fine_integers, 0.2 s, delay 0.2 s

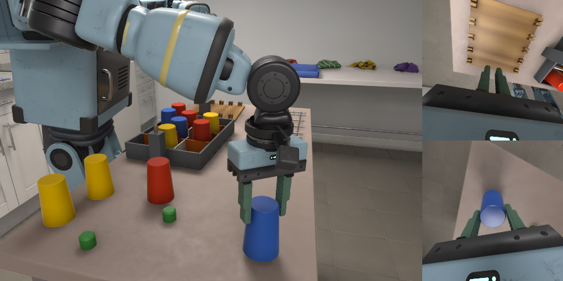R 522 -534 92, 0 -1 -100, -91 -42 0, 53. L 332 334 156, 0 0 -100, -18 -98 0, 13. Base. Camera 483 -964 386, -10 92 -37, 99 10 -1
52188,-53449,9209,26461,-16833,40,5276,33173,33395,15565,31245,-2766,3,1283,0,0,0

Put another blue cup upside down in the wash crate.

48320,-45566,10958,26469,-16827,5,4934,33153,33405,15532,31244,-2765,5,1283,-9,1,0
